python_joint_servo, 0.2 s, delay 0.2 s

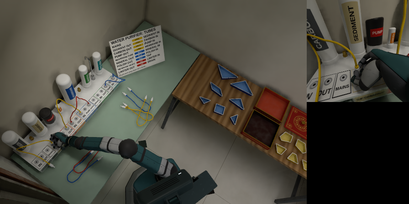R joints -39 42 89 -12 63, 615 503 61, 9 77 -64, 99 -10 2, 0, tips 19 35 106, 19 59 109, 6 32 85. Torso joints 480. Base. Camera -12 351 1580, 32 -33 -89, -56 -82 11
arm.servo_j([-0.687, 0.740, 1.559, -0.206, 1.096])
arm.gripper.move(0.000)
arm.move_thumb(0.019, 0.035, 0.106)
arm.move_index(0.019, 0.059, 0.109)
arm.move_middle(0.006, 0.032, 0.085)
torso.move(0.480)
base.move(0.000, 0.000, 0.000)

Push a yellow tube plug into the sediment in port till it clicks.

arm.servo_j([-0.687, 0.740, 1.571, -0.227, 1.087])
arm.move_thumb(0.019, 0.045, 0.100)
arm.move_index(0.021, 0.048, 0.101)
arm.move_middle(0.006, 0.038, 0.079)
